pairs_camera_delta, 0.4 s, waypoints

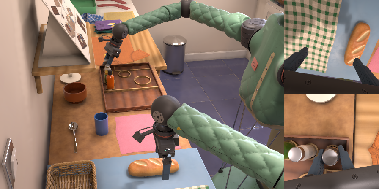R -204 -168 1826, -40 85 34, -44 -50 75, 33. L 64 219 1040, -2 84 55, -14 -55 83, 110. Base. Camera 915, 2 -84 -55

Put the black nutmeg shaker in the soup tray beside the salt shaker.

R: position x=+1 y=+3 z=+1 grip=+10 | L: position x=+0 y=+0 z=+0 rotation rx=+0.1 ry=+0.0 rz=+0.0 | base forward=+0 left=+0 turn_left=+0.0
